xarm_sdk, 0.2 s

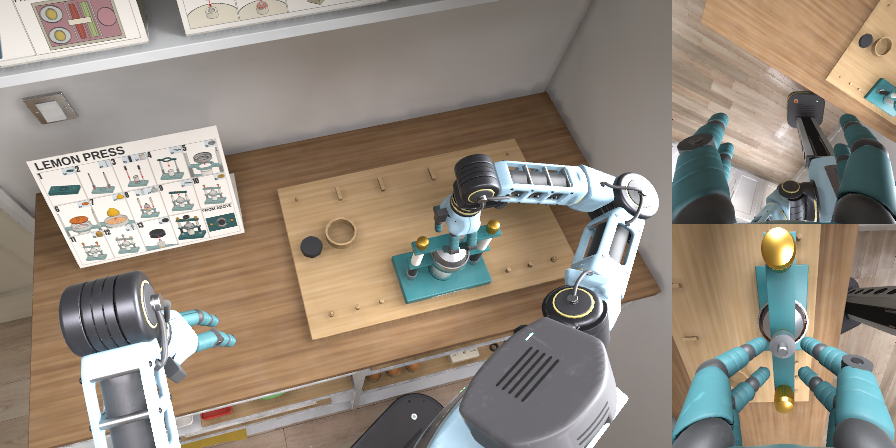R 343 -289 1090, 0 0 -100, -86 51 0, 34, tips 19 -25 131, 19 25 131, -19 24 131, -19 -24 131. L 412 261 1386, 0 0 -100, 0 -100 0, 112, tips 19 66 131, 19 -66 131, -19 -66 131, -19 66 131. Base. Camera 173 210 2047, 33 -32 -89, -69 -72 0
right.set_servo_cartesian([342.6, -289.4, 1090.3, 179.9, -0.1, -120.6])
right.set_gripper_position(258)
right.move_thumb(18.6, -25.1, 131.3)
right.move_index(18.6, 25.0, 131.4)
right.move_middle(-18.6, 23.9, 131.0)
right.move_ring(-18.6, -24.0, 131.0)
left.set_servo_cartesian([411.7, 260.9, 1386.0, -180.0, 0.0, 0.0])
left.set_gripper_position(850)
left.move_thumb(18.6, 66.1, 131.1)
left.move_index(18.6, -66.1, 131.0)
left.move_middle(-18.6, -66.1, 131.0)
left.move_ring(-18.6, 66.1, 131.0)
base.move(0.0, 0.0, 0.0)

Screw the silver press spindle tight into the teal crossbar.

right.set_servo_cartesian([329.6, -287.3, 1089.8, 179.9, 0.0, -79.1])
right.set_gripper_position(254)
right.move_thumb(18.6, -24.9, 131.3)
right.move_index(18.6, 24.6, 131.4)
right.move_middle(-18.6, 24.3, 131.1)
right.move_ring(-18.6, -24.8, 130.9)
left.set_servo_cartesian([412.0, 260.7, 1385.9, -180.0, 0.1, 0.0])
